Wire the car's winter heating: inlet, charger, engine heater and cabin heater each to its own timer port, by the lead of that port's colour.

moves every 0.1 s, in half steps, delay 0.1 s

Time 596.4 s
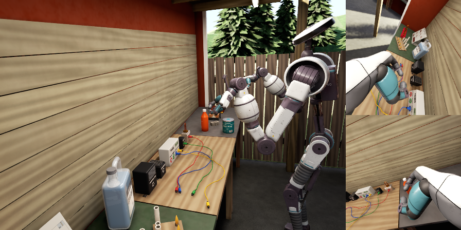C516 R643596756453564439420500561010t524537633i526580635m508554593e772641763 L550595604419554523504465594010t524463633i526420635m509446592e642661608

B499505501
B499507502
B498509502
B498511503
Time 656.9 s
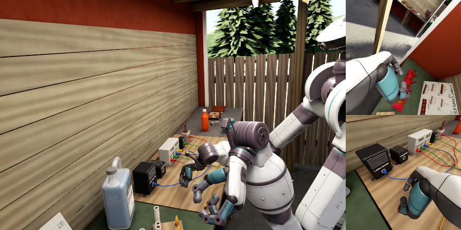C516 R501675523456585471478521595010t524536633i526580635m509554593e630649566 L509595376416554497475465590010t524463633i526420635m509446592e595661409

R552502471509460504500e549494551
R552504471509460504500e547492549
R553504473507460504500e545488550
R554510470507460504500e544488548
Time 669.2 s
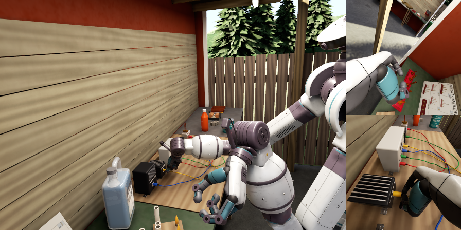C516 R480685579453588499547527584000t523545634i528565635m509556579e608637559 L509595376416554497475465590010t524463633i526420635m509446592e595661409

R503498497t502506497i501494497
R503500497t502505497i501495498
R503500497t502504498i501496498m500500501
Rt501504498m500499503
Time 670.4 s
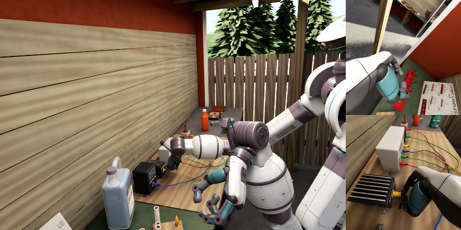C516 R481685579453588498547527584000t524544634i528565636m509554587e608638559 L509596376416554497475465590010t524463633i526420635m509446592e595661409

R479498506
Rt501507497i501494497
R485498506
R491500505
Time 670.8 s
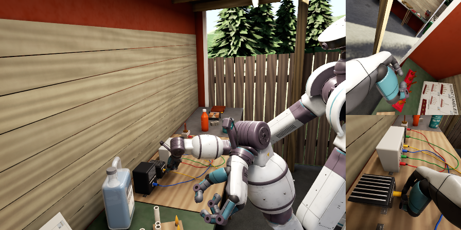C516 R480685579453588499547527584000t523545634i528566635m509554587e607637558 L509595376416554497475465590010t524463633i526420635m509446592e595661409

R492500502t501508496i501492496m500500499
R492500502
Rt502509496i502491496m500500498
hold
Rt502510495i502490495m500500498
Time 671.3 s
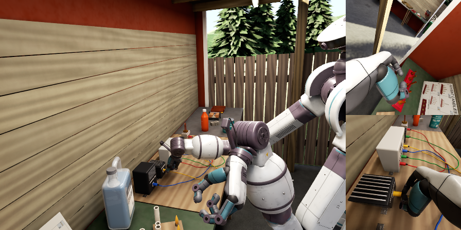C516 R480685578453588499547527584000t524545634i528566636m509554586e607638559 L509595376416554497475465590010t524463633i526420635m509446592e595661409

hold
Rt501502498i500498498m500500501
R492500502t501490501i498515501m500500505
Rt501480500i497522501m499500507
Rt501478502i497523502m499500506
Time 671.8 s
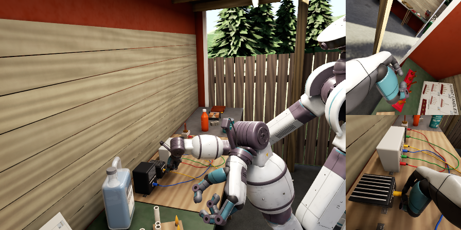C516 R480685579452588499547527584002t523542633i527574636m509554588e607637559 L509595376416554497475465590010t524463633i526420635m509446592e595661409

Ri498515500
Ri499507500
R502498501
hold
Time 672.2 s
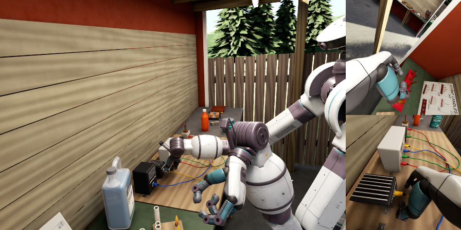C516 R479685579452588499547527584030t524523635i524593637m508554592e607637558 L509596376416554497475465590010t524463633i526420635m509446592e595661409

hold
R500500500
R502500499
R503498497
R509492495
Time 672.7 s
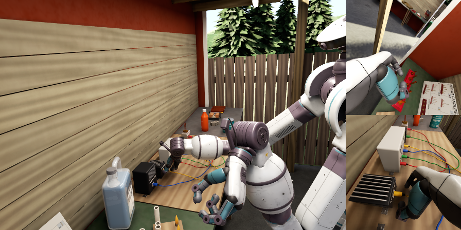C516 R480685579452588499547527584031t524523635i524593637m508554592e607637559 L509596376416554497475465590010t524463633i526420635m509446592e595661409

R515484494e512504513
R521470494
R526456495
R533442499
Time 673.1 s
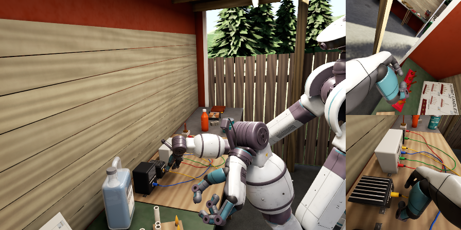C516 R483681578452588499547527584031t524523635i524593637m508554593e610638561 L509596376416554497475465590010t524463633i526420635m509446592e595661409

R543436507501498502500
R555430520502498506500
R565428532502498508500e556510551
R569424539502498508500e560506558
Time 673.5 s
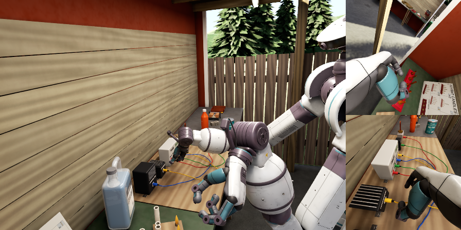C516 R493668580450587499546527585031t524523635i524593637m508554593e616641566 L508596376416554497475465590010t524463633i526420635m509446592e595661409

R571422540502498508500e559502556
R573424540502498506500e558504550
R571424540502498506500e555500549
R564430536502498506500e550496544
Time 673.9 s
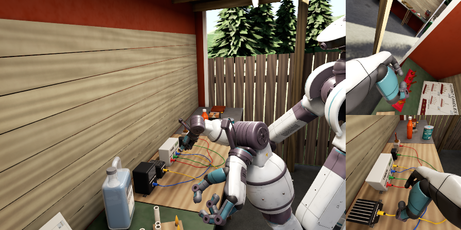C516 R507652588445584500543528586031t524523635i524593637m508554593e629642577 L509595376416554497475465590010t524463633i526420635m509446592e595661409

R557440532502498506500e544494540
R542454526
R528470517501498502500
R512486507501500502500
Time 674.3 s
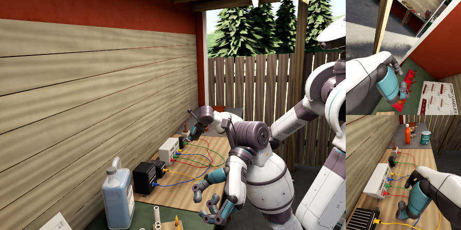C516 R517641593442582500541529587031t524523635i524593637m508554593e638641585 L509595377416554497475465590010t524463633i526420635m509446592e595661409

hold
hold
R500498500
hold
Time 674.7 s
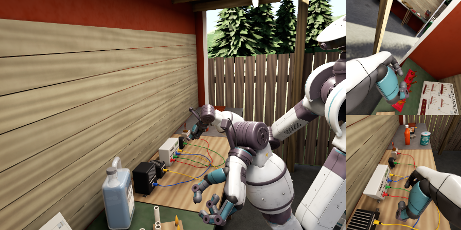C516 R518640594441581500541529587031t524523635i524593637m508554593e639641585 L509596376416554497475465590010t524463633i526420635m509446592e595661409

hold
hold
hold
hold
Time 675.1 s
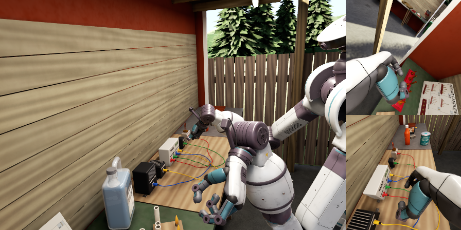C516 R518640594441581500541529587031t524523635i524593637m508554593e639641585 L509595376416554497475465590010t524463633i526420635m509446592e595661409

hold
hold
hold
hold
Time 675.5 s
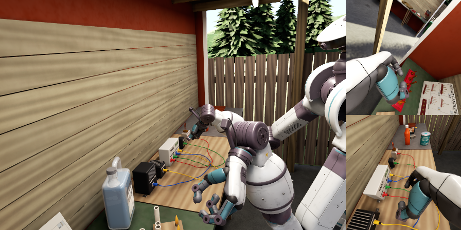C516 R518640594441581500541529587031t524523635i524593637m508554593e639641585 L509595376416554497475465590010t524463633i526420635m509446592e595661409

done
